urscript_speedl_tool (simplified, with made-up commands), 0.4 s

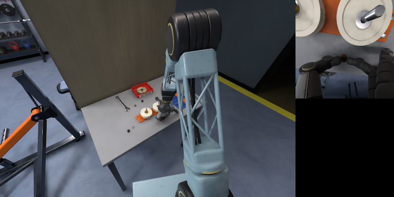R 127 776 607, 0 100 0, 77 0 63, 13, tips 0 -22 158, 30 112 167, 0 15 160, -30 117 164. Camera 788, 0 69 73, 100 0 0

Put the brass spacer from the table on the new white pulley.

speedl(in_tool([0.000, 0.000, -0.023, 0.00, 0.00, 0.00]), a=5)
rq_move(255)
set_thumb([0.000, 0.008, -0.003])
set_index([0.000, -0.027, 0.016])
set_middle([0.000, -0.007, -0.005])
set_ring([0.000, -0.021, 0.013])
